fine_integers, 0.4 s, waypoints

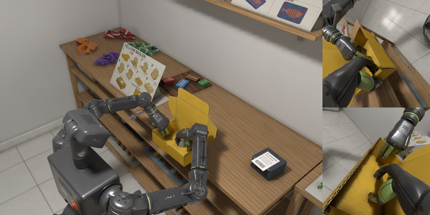R 566 -35 859, 15 2 -99, 1 100 2, 50, tips 15 15 124, 23 80 126, 7 79 125, -10 40 66, -22 39 60. L 538 112 882, 33 16 -93, -2 99 16, 18, tips 18 -33 125, 23 -66 124, 6 -65 122, -10 -42 58, -21 -41 53. Base. Camera -303 -823 2022, 53 59 -61, 74 -67 0
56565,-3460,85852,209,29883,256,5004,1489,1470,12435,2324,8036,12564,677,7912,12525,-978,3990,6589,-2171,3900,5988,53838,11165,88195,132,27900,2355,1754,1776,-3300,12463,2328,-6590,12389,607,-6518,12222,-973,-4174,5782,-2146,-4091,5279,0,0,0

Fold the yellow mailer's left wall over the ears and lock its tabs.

56481,-3602,84852,135,29945,-108,5201,1488,1372,12434,2525,8163,12562,673,7868,12531,-982,3989,6550,-2154,3902,5999,53931,11591,87508,98,27918,2848,220,1673,-7022,10557,2241,-5316,12105,610,-5541,12032,-1073,-4272,5677,-2146,-4091,5178,-3,7,2
